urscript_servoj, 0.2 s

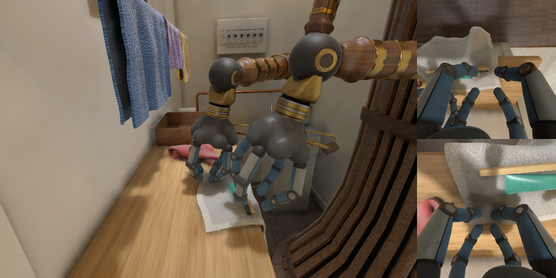R joints -34 11 -6 77 -7 -79 -4, 561 97 883, 20 0 -98, 69 71 14, 32, tips 0 -29 176, 25 0 174, 0 23 174, -24 0 174. L joints 5 -23 -2 115 0 -73 -48, 451 248 924, 32 0 -95, -67 71 -23, 53, tips 0 36 179, 36 0 179, 0 -37 179, -37 0 179. Torso joints 667. Base. Camera 533 632 1202, 3 -93 -36, -100 -2 -3
servoj([-0.5897, 0.1985, -0.1073, 1.3416, -0.1146, -1.3805, -0.0763]) # right
rq_move(213) # right
set_thumb([0.000, -0.029, 0.176]) # right
set_index([0.025, 0.000, 0.174]) # right
set_middle([0.000, 0.023, 0.174]) # right
set_ring([-0.024, 0.000, 0.174]) # right
servoj([0.0835, -0.4001, -0.0419, 2.0113, -0.0055, -1.2828, -0.8302]) # left
rq_move(186) # left
set_thumb([0.000, 0.036, 0.179]) # left
set_index([0.036, 0.000, 0.179]) # left
set_middle([0.000, -0.037, 0.179]) # left
set_ring([-0.037, 0.000, 0.179]) # left
set_torso([0.667])
set_base([0.000, 0.000, 0.0000])

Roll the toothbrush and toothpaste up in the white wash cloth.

servoj([-0.5901, 0.1969, -0.1077, 1.3438, -0.1157, -1.3796, -0.0755]) # right
rq_move(190) # right
set_thumb([0.000, -0.036, 0.180]) # right
set_index([0.035, 0.000, 0.179]) # right
set_middle([0.000, 0.035, 0.179]) # right
set_ring([-0.034, 0.000, 0.179]) # right
servoj([0.0793, -0.2925, -0.0500, 1.9409, -0.0091, -1.3571, -0.8170]) # left
set_ring([-0.036, 0.000, 0.179]) # left
set_base([0.000, 0.000, -0.0001])
